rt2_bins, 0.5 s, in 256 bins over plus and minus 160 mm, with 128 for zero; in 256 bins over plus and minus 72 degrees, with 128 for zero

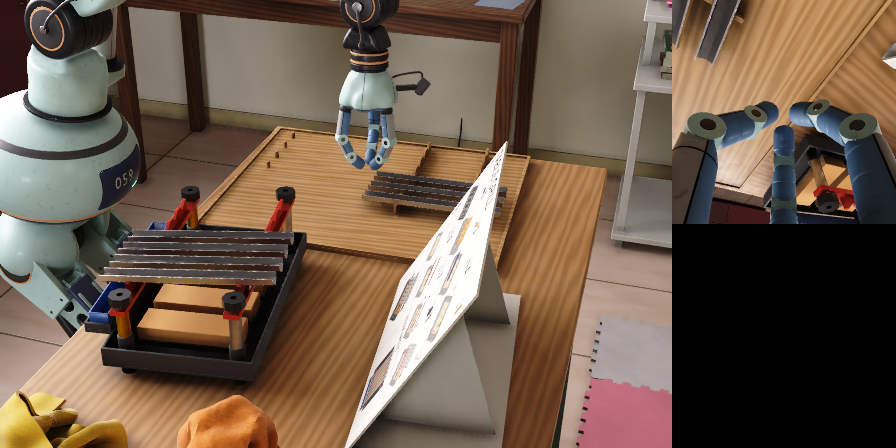R 578 -119 917, 4 -11 -99, 7 -99 12, 11, tips 0 -14 147, 12 7 146, -12 7 146. Base. Camera 997 -1479 1585, -29 83 -48, 95 33 -1

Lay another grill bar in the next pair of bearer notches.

0 168 209 110 130 130 125 235 128 128 128 128 128 128 128 128 128 128 128 128
